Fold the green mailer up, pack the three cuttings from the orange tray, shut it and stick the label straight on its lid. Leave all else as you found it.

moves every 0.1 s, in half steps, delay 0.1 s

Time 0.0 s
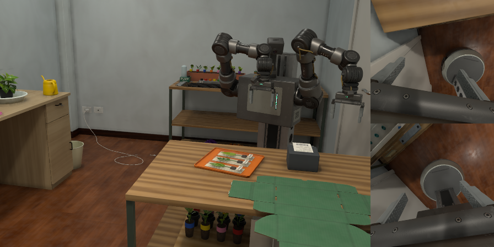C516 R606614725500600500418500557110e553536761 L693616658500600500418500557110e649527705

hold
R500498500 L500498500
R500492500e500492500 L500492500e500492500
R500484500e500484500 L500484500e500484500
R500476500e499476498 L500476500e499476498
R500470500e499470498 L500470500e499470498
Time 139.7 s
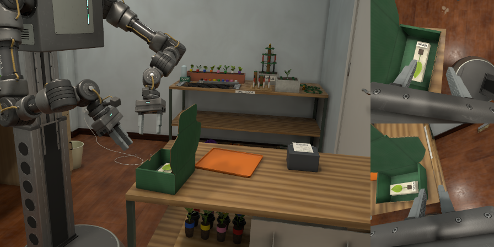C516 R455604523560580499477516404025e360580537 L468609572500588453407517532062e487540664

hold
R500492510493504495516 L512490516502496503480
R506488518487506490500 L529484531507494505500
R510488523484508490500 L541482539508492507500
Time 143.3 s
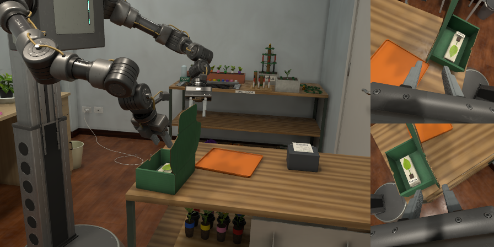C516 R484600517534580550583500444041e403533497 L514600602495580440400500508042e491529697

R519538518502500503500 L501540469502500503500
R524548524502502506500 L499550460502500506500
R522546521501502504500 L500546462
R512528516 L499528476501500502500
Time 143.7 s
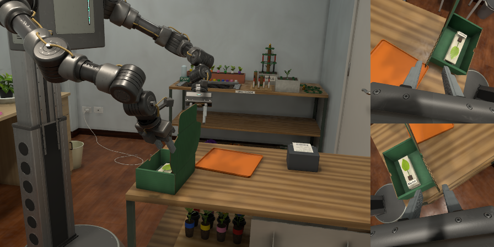C516 R487606520532580550582502443041e410532502 L514606597493580441400498508042e491532690

L498510491
hold
R497500500500500500460 L498498501500500500460
R499502498501500502460 L500498500500500500460
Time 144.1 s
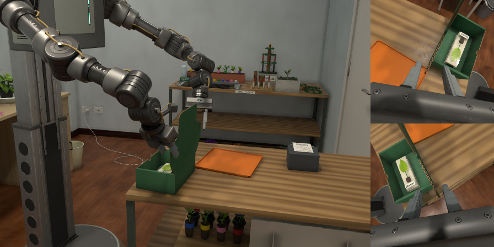C516 R489610522532580550582503443041e414532506 L514610594493581441400497508042e490534686

R502500499500500500460 L502500499500500500460
R502500499500500500467 L503500500500500500463
hold
L497498500
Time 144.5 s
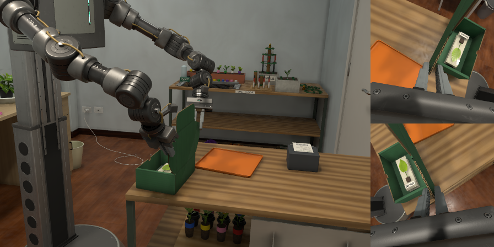C516 R489610522532580551582503443006e414532507 L514610594493581441400497508008e490534686

R499500498
hold
R497502502498502501500 L498500501500498500500
R490504510499512498500 L490500503500488497500
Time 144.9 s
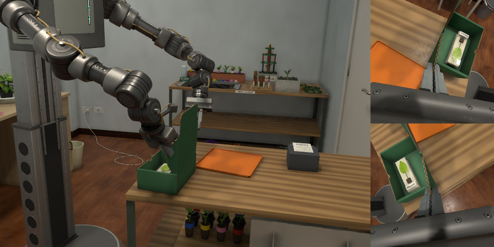C516 R489610522532580551582504444002e415531507 L514610593492580441400497508002e490534686

R480502513498522497500e406578467 L478500504498478494500
R473502514498528494500e397584476 L471500502498472494500e482520539
R478502514499534496500 L473500498499468498500
R486500514500536500500 L482500496500464500500
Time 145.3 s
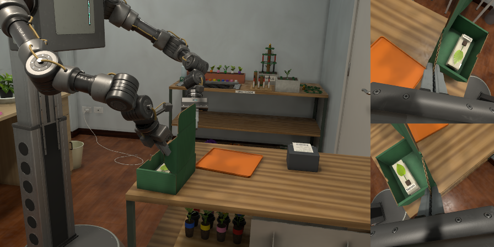C516 R486610524540580545575500433002e399544502 L510610594503580440400500495002e488537692

R491500515500538500500 L483500495498462501500
R492500516500538500500 L485500494498462501500
R492500516500538500500 L484500492500464500500
R492500516500538500500 L483498491500464500500
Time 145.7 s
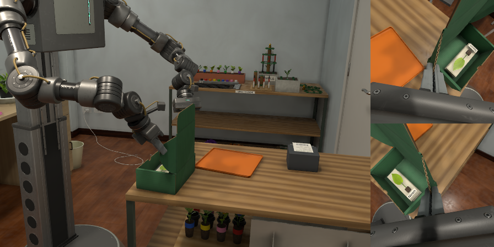C516 R483610527550580532554500416002e387553502 L507610594519580443405500469002e484542695

R492500516502536499500 L483498491500464500500
R495502517500536500500 L484500490498464501500
R496502518500536500500 L487502490498462501500
R496500518500538500500e481536540 L487500487500462500500e487524470
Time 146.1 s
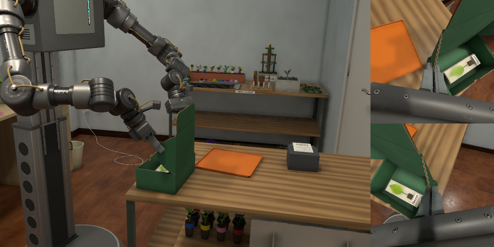C516 R482610530557580518530500405002e380560507 L504610592533580450416500445002e481547692

R498500520500538500500e483536544 L487500487500464500500
R499500518500536500500 L487500487500464500500
R501500517500536500500 L489500486500464500500
R502500516500536500500 L490500485500464500500
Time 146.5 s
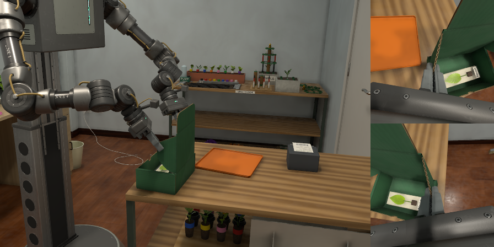C516 R481610533560580502503500400002e377567515 L501610590545580461434501425002e477553686

R504500518500536500500 L490500485500464500500
R504500518500536500500 L492500483500464500500
R504500518500536500500 L494500482500464500500
R505500516500536500500 L494500482500464500500
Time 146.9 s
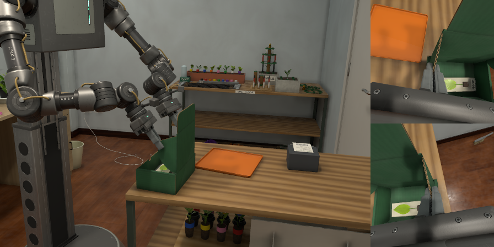C516 R482610536558580486476500403002e377570520 L499610587554580475457501410002e471560676

R507500515500536500500 L495500484499464498500
R504502515500530497500 L493502488499468498500
R494506512499516496500 L486506496498484497500
R481514512499504496500 L480512503498496494500
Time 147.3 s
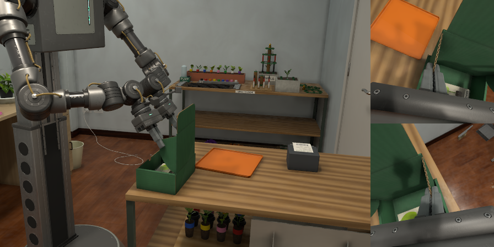C516 R483610539553580471452500412002e384567520 L498610584559580489481500402002e466563666

R471522512498500494500 L471522508498502494500
R467534513496498495500 L467532510499502496500
R466542512498494497500 L466542512499506496500
R466550509497488500500 L467548513499512496500
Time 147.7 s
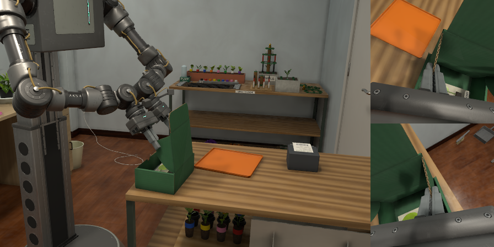C516 R478612542559574468450502413002e385562512 L493613586566574488483498401003e471558666

R470556503494482499500 L471554515502518496500
R472558499492478499500 L477558516506522495500
R479558496491476502500 L484556515506524495500
R486550496492480503500 L493550513506522498500
